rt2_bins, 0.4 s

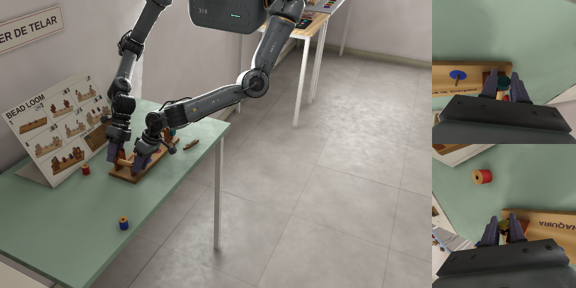R 514 -239 60, 50 0 -87, -87 -1 -50, 25. L 516 -122 58, 25 -31 -92, 96 0 26, 29. Base. Camera 1431 608 952, -75 -34 -57, -43 90 1

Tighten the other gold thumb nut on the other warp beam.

0 130 127 128 127 199 126 193 129 128 127 128 67 128 180 128 128 128
